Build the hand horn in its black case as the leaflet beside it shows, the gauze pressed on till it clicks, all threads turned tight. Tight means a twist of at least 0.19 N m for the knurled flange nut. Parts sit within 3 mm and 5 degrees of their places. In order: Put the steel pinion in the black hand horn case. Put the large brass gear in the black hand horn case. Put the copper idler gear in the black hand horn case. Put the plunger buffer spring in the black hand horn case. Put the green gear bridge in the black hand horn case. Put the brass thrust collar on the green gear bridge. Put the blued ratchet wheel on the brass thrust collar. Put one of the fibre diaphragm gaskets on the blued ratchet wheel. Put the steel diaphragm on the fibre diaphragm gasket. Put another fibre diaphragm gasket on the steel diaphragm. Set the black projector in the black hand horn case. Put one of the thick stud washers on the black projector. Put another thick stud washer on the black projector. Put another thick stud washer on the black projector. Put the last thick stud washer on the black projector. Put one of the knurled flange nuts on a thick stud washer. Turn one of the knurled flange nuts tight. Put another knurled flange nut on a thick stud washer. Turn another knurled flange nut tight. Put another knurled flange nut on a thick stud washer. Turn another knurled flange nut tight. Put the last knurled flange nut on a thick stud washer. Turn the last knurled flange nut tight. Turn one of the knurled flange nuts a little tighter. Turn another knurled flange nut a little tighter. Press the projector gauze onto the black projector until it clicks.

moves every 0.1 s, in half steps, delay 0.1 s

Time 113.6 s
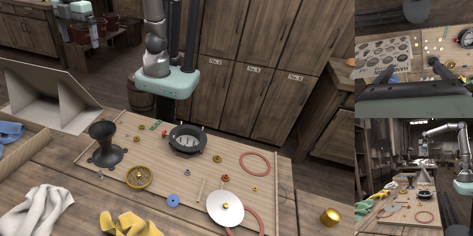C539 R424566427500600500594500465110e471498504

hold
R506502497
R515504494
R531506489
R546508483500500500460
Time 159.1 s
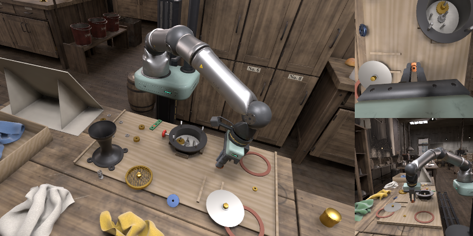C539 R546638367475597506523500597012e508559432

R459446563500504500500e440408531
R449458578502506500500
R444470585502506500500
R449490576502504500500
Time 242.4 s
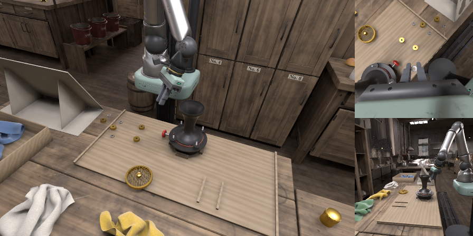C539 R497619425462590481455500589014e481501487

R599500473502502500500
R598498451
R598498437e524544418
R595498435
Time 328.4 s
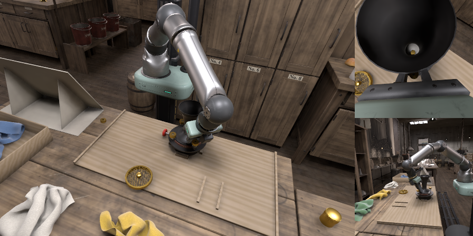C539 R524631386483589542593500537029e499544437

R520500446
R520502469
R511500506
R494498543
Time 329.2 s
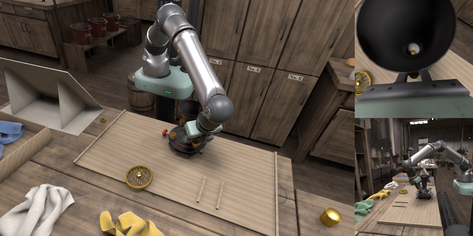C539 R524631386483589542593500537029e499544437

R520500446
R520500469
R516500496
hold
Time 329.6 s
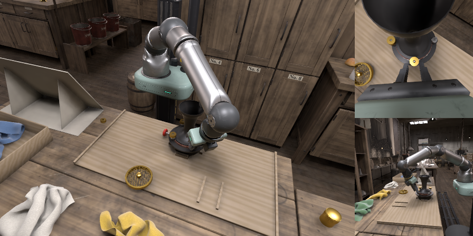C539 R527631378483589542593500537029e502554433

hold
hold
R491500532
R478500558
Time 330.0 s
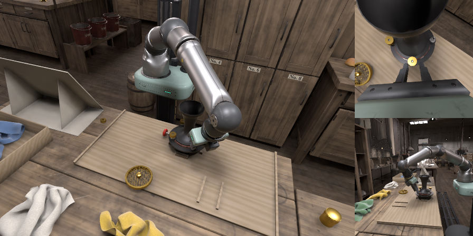C539 R527631378483589542593500537029e502554433

R478498544
R484500504
R501502464
R518500445
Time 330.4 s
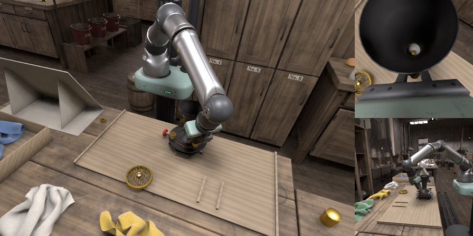C539 R523631384483589542593500537029e499548436

R522502460
R514502496
R497498535
R482498555
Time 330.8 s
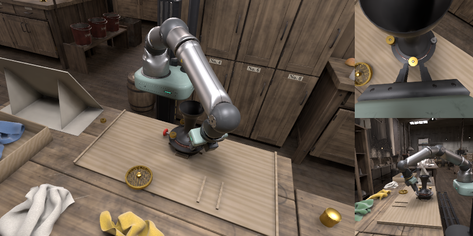C539 R527631378483589542593500537029e502554433

R480498539
R484500504
R501502465
R518500447
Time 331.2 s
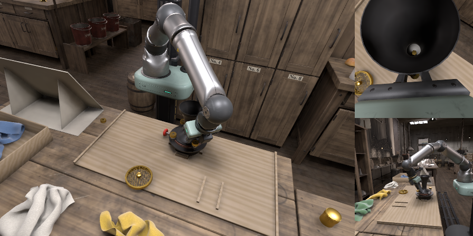C539 R523631384484589542593500537030e499548436

R522500460
R516502496
R499500533
R482500553
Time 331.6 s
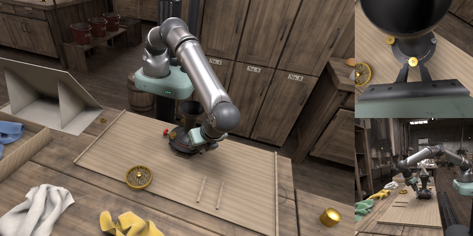C539 R527631378483589542593500537029e502553433

R480498541
R485498506
R501502465
R518500445
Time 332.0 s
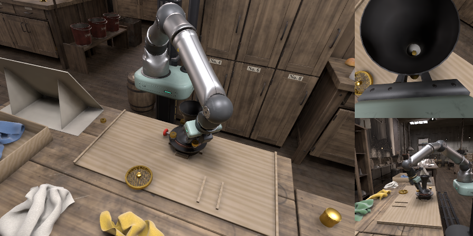C539 R523631384483589542593500537030e500548436

R523500462
R516502496
R499500535
R482500555
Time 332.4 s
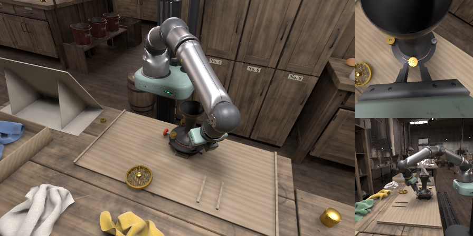C539 R527631378483589542593500537029e502554433

R478498542
R485498506
R503502463
R518500445
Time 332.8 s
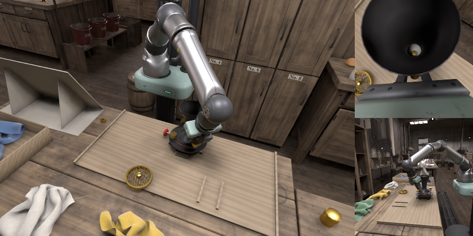C539 R523631385483589542593500537029e499545437

R521502463
R516502496
R499498535
R482498555
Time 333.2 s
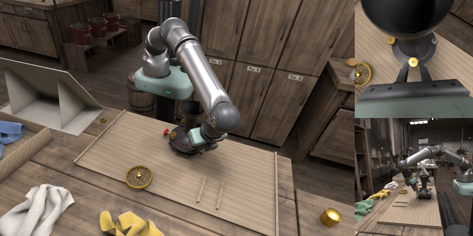C539 R527631378483589542593500537029e502554433

R480498541
R486500504
R501502465
R518500447
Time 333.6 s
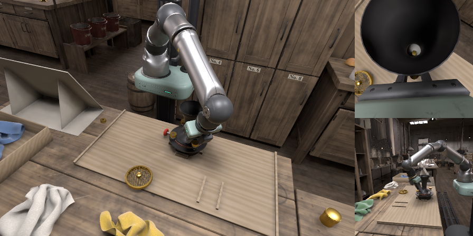C539 R523631385483589542593500537029e499545437

R523500462
R516502496
R497498535
R482500555e472434527
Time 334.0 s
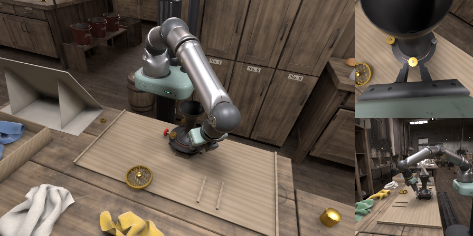C539 R527631378483589542593500537030e502554433

R480498541
R485498506
R503502465
R518502445
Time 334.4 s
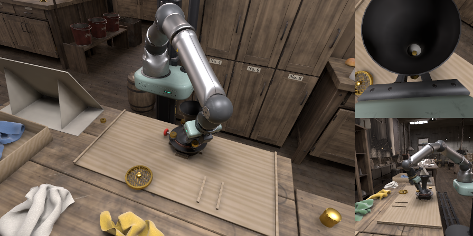C539 R523631384483589542593500537029e499548435

R523502462
R516500498
R497498535
R482498555
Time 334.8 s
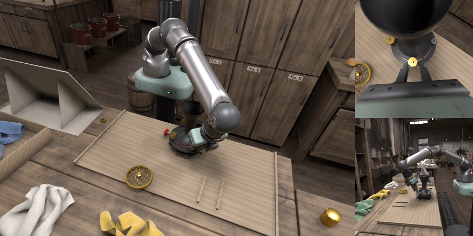C539 R527631379483589542593500537030e501551434

R480498541
R485500506
R500502470
R515500453
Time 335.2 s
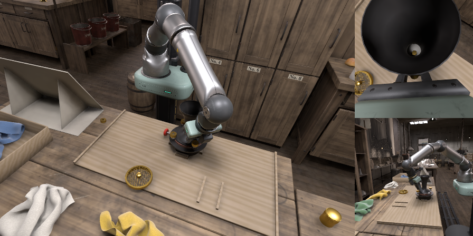C539 R523631385483589542593500537029e498545437

R517500467
R509502493
R503500504
hold
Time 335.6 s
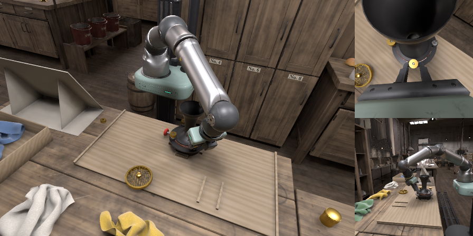C539 R526631379483589542593500537029e501552434

R500500500
hold
hold
hold
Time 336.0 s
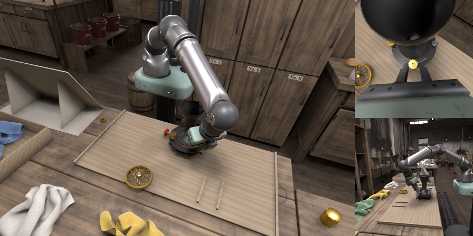C539 R526631379483589542593500537029e501552434

R501492496
R503482491
R496474486500496500500
R481470483498492498500
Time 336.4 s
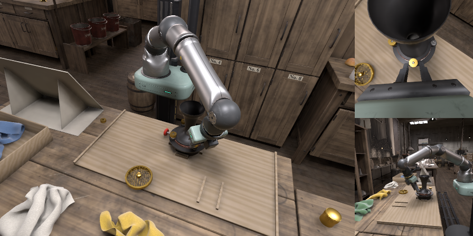C539 R526629378483589542593500537029e501553433

R452480479497486496500
R424490481495476495500
R402502482495470495500
R390508484493466495510
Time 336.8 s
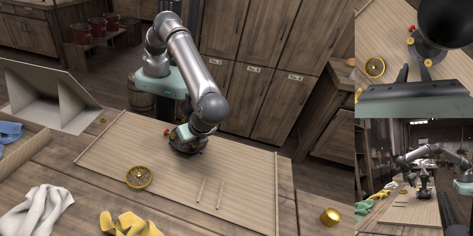C539 R514625374480591537587498550029e497550434

R384512481493464495500
R384510483495464495500
R384510483495464497500
R384510483494462499500
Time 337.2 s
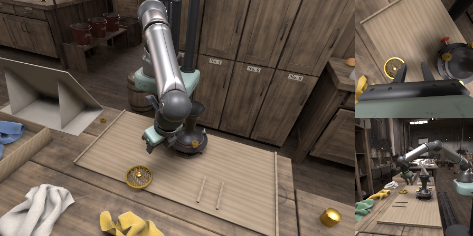C539 R488628370476593527570497572039e484542436

R387510491496462499500
R393512500496464501500
R406512522496464501500
R423510550496464503500
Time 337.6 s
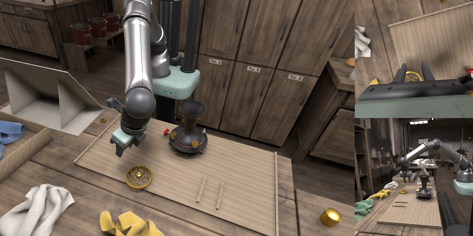C539 R461631370469594515543500590039e470535442

R437510576498464502500
R445510593499466504500
R448510601499466504500e478436572
R449510605501464506500
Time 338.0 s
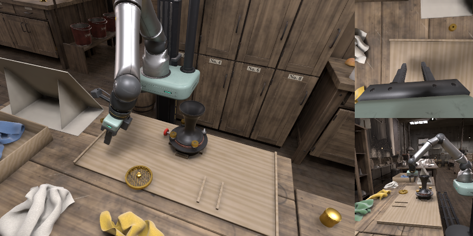C539 R449633387464593505520502598039e466524452

R449512603501464506500
R451512602501466508500
R449512603501466508500
R450512598501468508500
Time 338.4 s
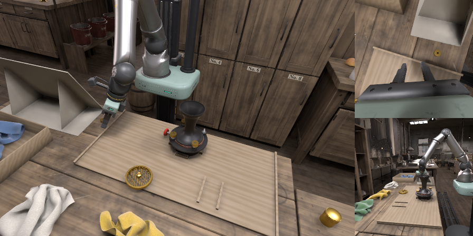C539 R436636412459591493489502599039e464510471

R458518581501474508500
R469526561503480508500
R483526537503488504500
R494522517
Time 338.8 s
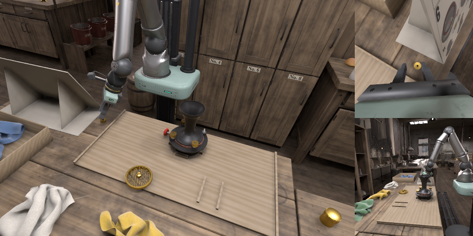C539 R429640426457589488473500596039e465508475

R499512504
R500504500500500500500
hold
hold
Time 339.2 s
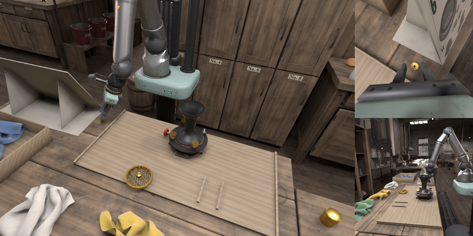C539 R429642427457589487473500596039e465509474

hold
R498506500
R498514500
R500526500
R500532500
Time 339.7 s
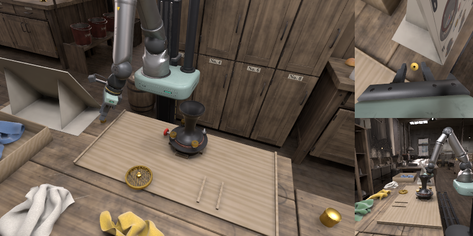C539 R429644427457589487473500596039e464510471

R500526500
R500518500
hold
R500502500
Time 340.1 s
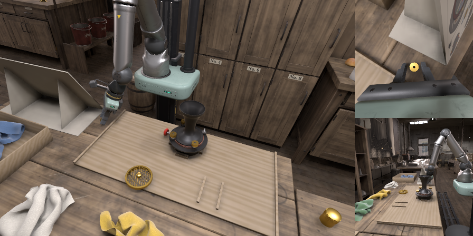C539 R429649427457589488473500596039e464513467

hold
R500500500500500500461
hold
hold
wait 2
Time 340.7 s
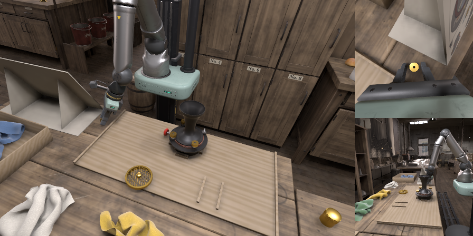C539 R429650427457589488473500596039e464513467

hold
hold
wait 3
R506488499
R514472498
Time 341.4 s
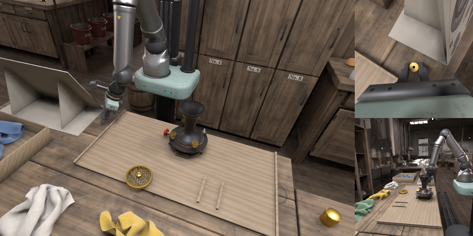C539 R429649427457589488473500596023e464512467

R537454490
R560442483
R586438477
R599438473
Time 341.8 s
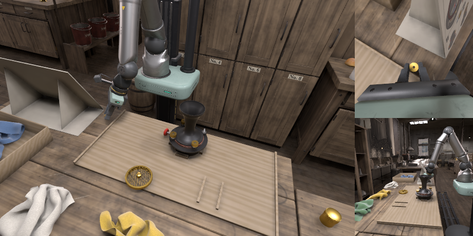C539 R437640425457589487473501596023e468508474

R605438472
R605438472
R605438472500498500500
R607436470
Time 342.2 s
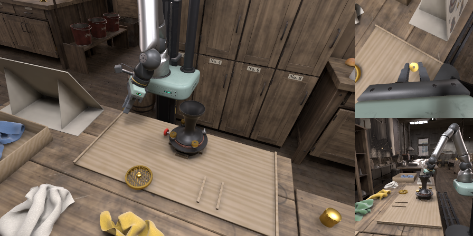C539 R463624418457589487473500596023e477503484

R607436472
R605438472
R605438470
R605438470
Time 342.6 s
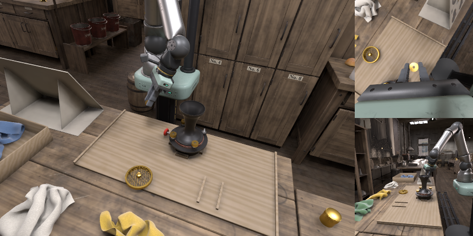C539 R483612413457589487472500596023e482502485

R605438470
R605438472
R605438472
R605440472
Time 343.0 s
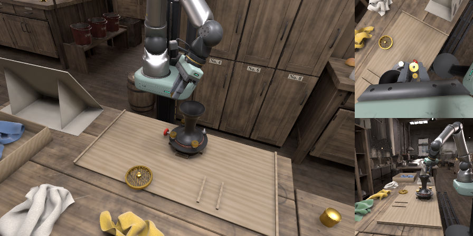C539 R507598406457589487472500596023e487504481

R599448473
R589460474
R566496480
R541536488
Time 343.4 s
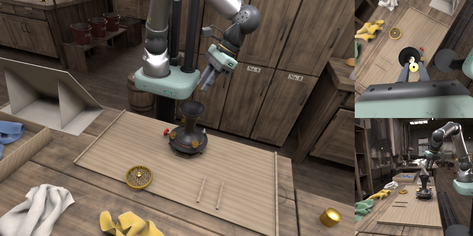C539 R529586401457589487472500596023e495510472

R519570493
R506592499
R500600500
R500598500
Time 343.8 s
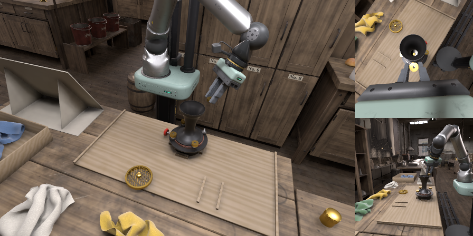C539 R535602399456589487472500596023e500516463

R500594500
R500586500
R500566500
R500542500
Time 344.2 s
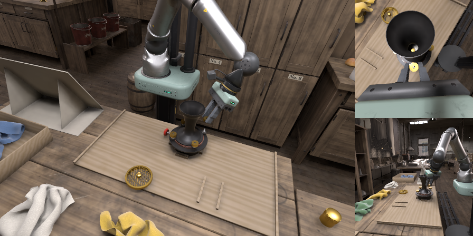C539 R535620399456589487472500596023e503521458

R500518500
hold
hold
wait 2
R500502500
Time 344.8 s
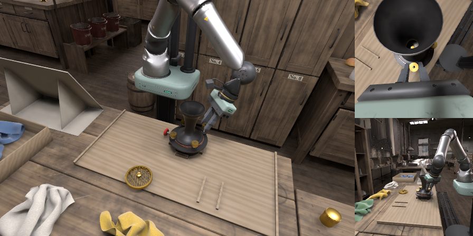C539 R535626399457589487472500596023e504523456

R500506500
R500508500
R500510502e495506493
R500510502
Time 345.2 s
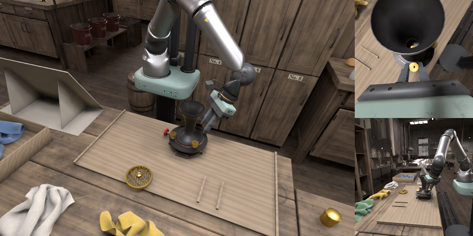C539 R535628399456589487472500596023e504524455

R500510500
R500508500
R500510500
R500508500
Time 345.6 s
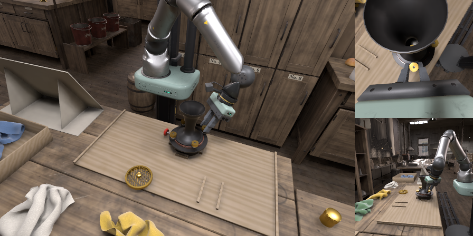C539 R535630399457589487472500596023e504525454

hold
hold
R500502498500500500510
R500502498500500500506
R500502500
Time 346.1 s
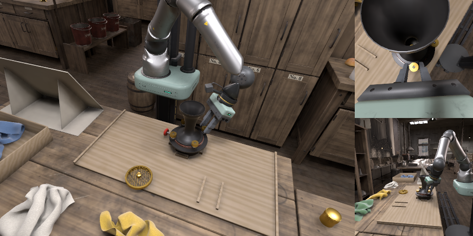C539 R535630399456589487472500596033e504525454

hold
R507502505
R520504513
R507504509
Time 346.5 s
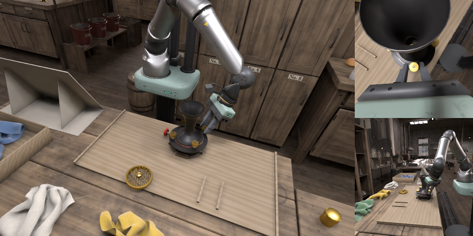C539 R536631400456589487472500596029e505526454

R464502491
R449500483
R473500482
R517500491
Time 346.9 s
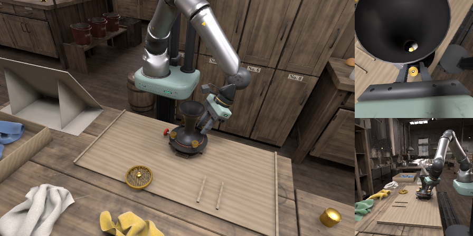C539 R530631398457589487472500596029e502525454

R550500507
R553500516
R529500516500498500500
R487498508
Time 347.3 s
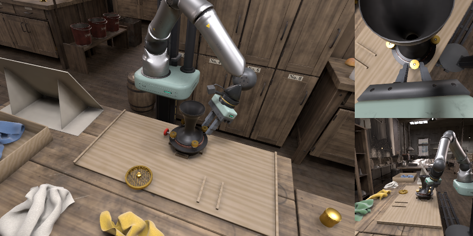C539 R539631400456589487472500596029e506527453

R450498493
R449500481
R473502482
R515500492
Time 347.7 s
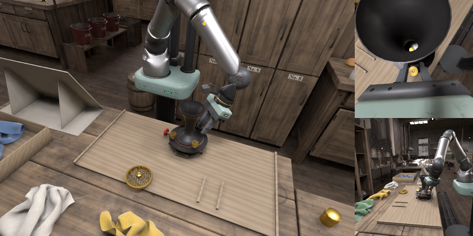C539 R531631398456589487471500596029e502525454

R550500507
R553500516
R529500518
R487500510
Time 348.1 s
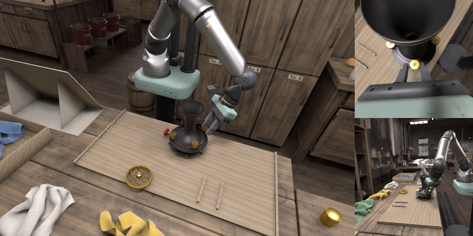C539 R538631399456589487471500596029e506527453

R450498493
R449500481
R475500480
R517500491
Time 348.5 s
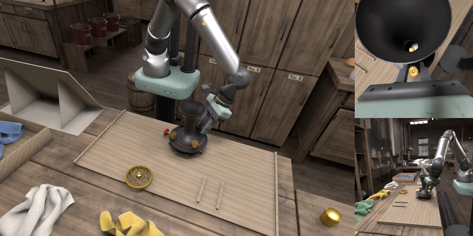C539 R530631398456589487471500596029e502525454

R550500509
R553500516
R529500516
R489500508
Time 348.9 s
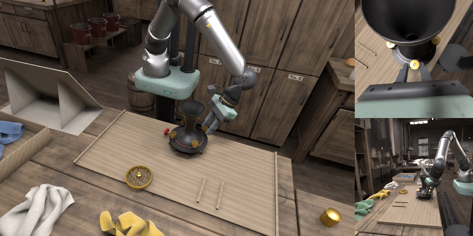C539 R538631399456589487471500596030e506527453

R453500495
R449500483
R473500482
R515500492
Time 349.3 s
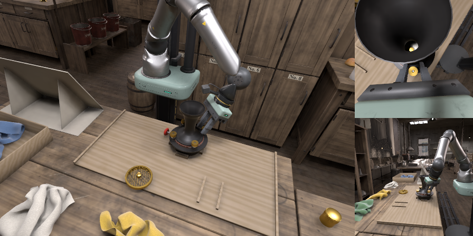C539 R530631398457589487471500596029e502525454

R550500507
R553500516
R529500518
R487500510
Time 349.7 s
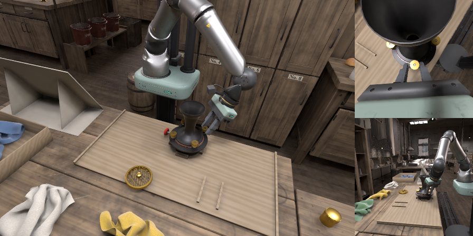C539 R539631400456589487471500596029e507526454

R450500493
R449500481
R475500482
R515500492
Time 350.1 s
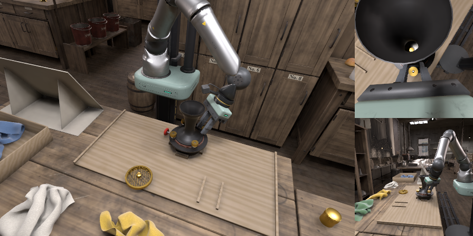C539 R530631398456589487471500596029e502525454

R550500507
R553500516
R529500518
R487500508
